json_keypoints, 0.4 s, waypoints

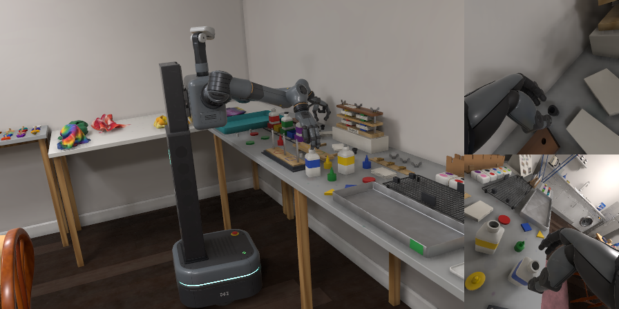R 396 -547 142, 1 -1 -100, -5 -100 0, 66, tips 16 5 124, 27 88 125, 6 88 125, -13 40 66. L 724 136 65, 0 0 -100, -99 13 0, 31, tips 17 -23 123, 26 -70 124, 6 -71 124, -13 -40 67. Base. Camera -246 -2224 669, 17 94 -29, 97 -21 -10
{"right": {"points": [395.8, -546.3, 262.2, 398.7, -503.8, 142.0, 394.2, -590.0, 142.4], "thumb": [16.2, 5.0, 123.7], "index": [27.3, 87.5, 125.0], "middle": [5.6, 88.1, 124.8], "ring": [-13.1, 40.4, 66.2]}, "left": {"points": [723.9, 135.8, 185.1, 698.6, 139.0, 65.1, 749.1, 132.3, 65.1], "thumb": [17.2, -22.9, 123.1], "index": [25.6, -70.2, 124.4], "middle": [5.6, -70.6, 124.3], "ring": [-13.1, -40.1, 66.7]}, "base": [0.0, 0.0, 0.000]}

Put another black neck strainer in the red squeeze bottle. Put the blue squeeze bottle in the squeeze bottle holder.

{"right": {"points": [396.1, -545.4, 221.5, 398.9, -502.6, 101.4, 394.7, -589.1, 101.7], "thumb": [16.3, 5.3, 123.7], "index": [27.4, 86.6, 125.0], "middle": [5.6, 86.6, 124.8], "ring": [-13.2, 40.3, 66.3]}, "left": {"points": [725.0, 130.0, 161.9, 699.4, 133.2, 41.9, 750.4, 126.5, 41.9], "thumb": [17.2, -23.9, 123.1], "index": [25.7, -70.1, 124.4], "middle": [5.6, -69.7, 124.0], "ring": [-13.1, -40.2, 67.1]}}
